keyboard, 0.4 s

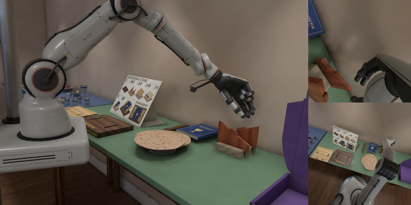R 409 239 988, 44 72 -53, 75 3 66, 42, tips 21 35 176, 34 98 178, 9 98 178, -14 57 94, -31 56 84. Base. Camera 419, 1 20 98, 100 -4 0

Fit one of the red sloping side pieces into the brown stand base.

> d10 f5 w8
